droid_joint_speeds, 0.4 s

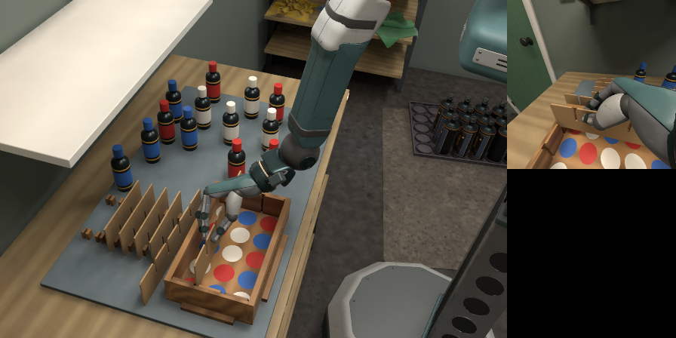R joints -52 87 83 -45 57, 421 523 934, -11 68 -72, 99 17 1, 0, tips 15 39 124, 22 52 126, 5 54 125. Torso joints 947. Base. Camera 47 1008 1690, 37 -63 -69, -84 -54 4

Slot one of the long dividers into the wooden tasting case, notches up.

[0.00, 0.03, -0.03, 0.01, 0.00, 1.00, 0.003, 0.000, 0.002, 0.000, 0.000, 0.000, 0.000, 0.000, 0.000, 0.000, 0.000, 0.000, 0.000]
